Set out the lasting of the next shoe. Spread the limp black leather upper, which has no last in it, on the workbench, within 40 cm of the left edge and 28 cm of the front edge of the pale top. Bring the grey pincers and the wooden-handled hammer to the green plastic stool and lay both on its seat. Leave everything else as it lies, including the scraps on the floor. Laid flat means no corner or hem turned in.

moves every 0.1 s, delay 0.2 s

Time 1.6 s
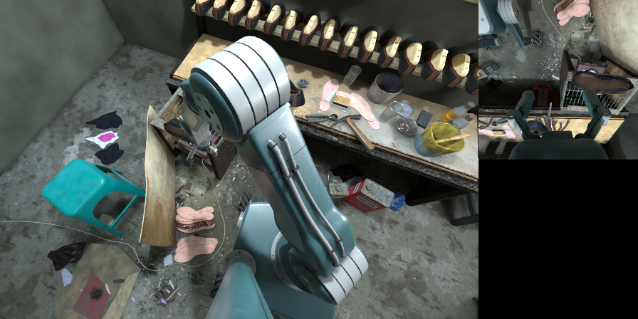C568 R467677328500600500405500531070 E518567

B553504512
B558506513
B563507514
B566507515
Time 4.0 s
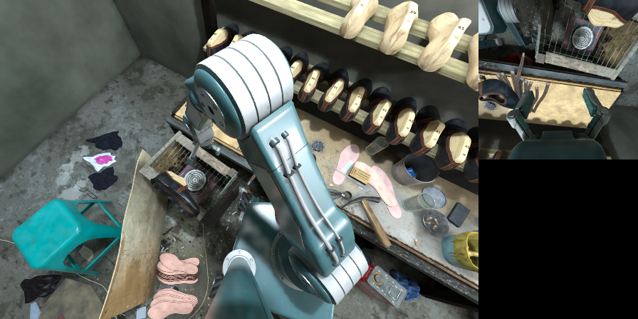C568 R471678331500600500406500535068 E518567

R545515526500516500500
R546515525501517500500
R547515523501517500500
R548515521500516500500
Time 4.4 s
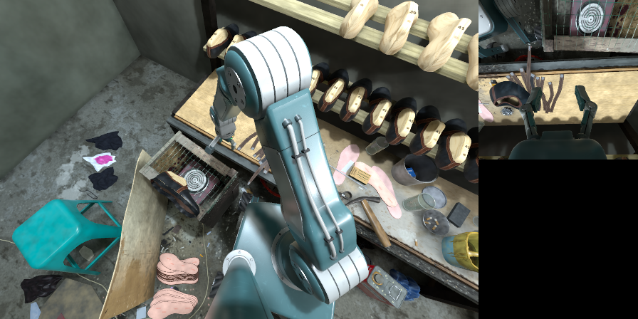C568 R492686343499600500419500559050 E518567

R550515518500516499500
R550515515501516499500
R551516512501516500500
R551515509500516500500
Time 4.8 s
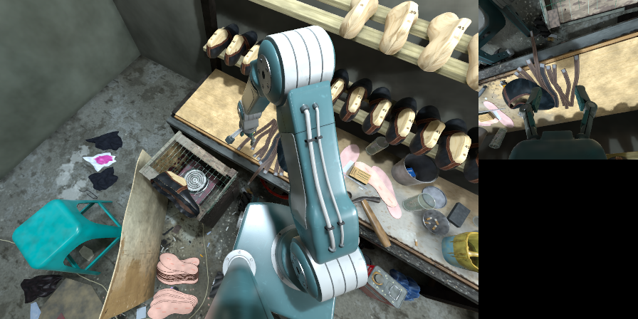C568 R513693351500600500436500577050 E518567

R552515506500516499500
R552515504501516499500
R552515501501516500500
R552516498500517500500
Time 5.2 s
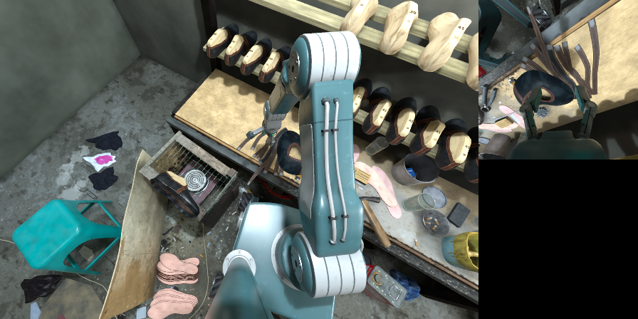C568 R536701355500600500456500590050 E518567

R551516495500516499500
R551516493500516499500
R552516490500516500500
R551515488501516500500
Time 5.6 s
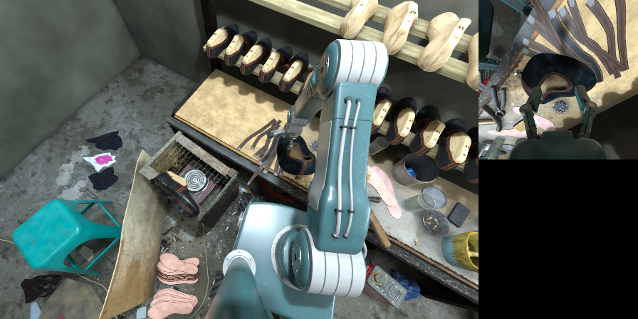C568 R558708354500600500480500598050 E518567

R549515487501516499500
R545514488500515499500
R535511490500511500500
R523507493500507500500
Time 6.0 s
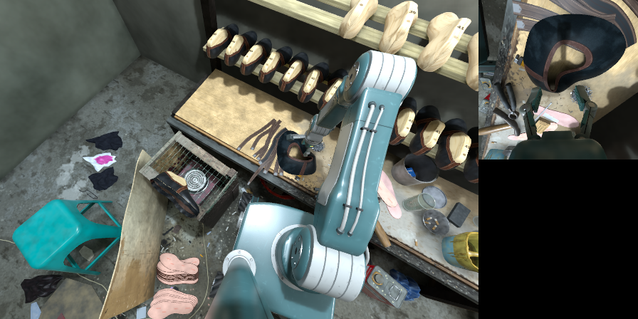C568 R579716349500600500504500600050 E518567

R512502497
R504499498500501499500
hold
hold
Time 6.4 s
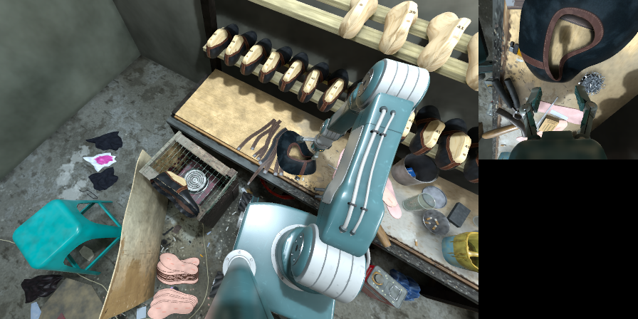C568 R586718347500600500511500599050 E518567

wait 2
R499498499
hold
R500498499
hold
